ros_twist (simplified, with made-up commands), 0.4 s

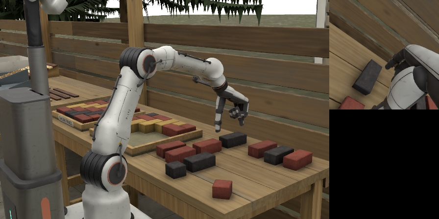R 757 151 110, -1 0 -100, 100 0 -1, 83, tips 21 -5 177, 21 138 178, 9 62 105, -14 57 93, -30 56 84. Base. Camera -478 -1096 630, 56 79 -25, 81 -59 -3

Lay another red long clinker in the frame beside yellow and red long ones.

twist: {linear: {x: 0.077, y: -0.212, z: -0.010}, angular: {x: 0.00, y: 0.01, z: -0.02}}
gripper: {position: 0.083}
thumb: {thumb_x: 0.000, thumb_y: 0.000, thumb_z: 0.000}
index: {index_x: 0.000, index_y: 0.000, index_z: 0.000}
middle: {middle_x: 0.000, middle_y: 0.000, middle_z: 0.000}
ring: {ring_x: 0.000, ring_y: 0.000, ring_z: 0.000}
little: {little_x: 0.000, little_y: 0.000, little_z: 0.000}
cmd_vel: {linear: {x: 0.000, y: 0.000}, angular: {z: 0.000}}
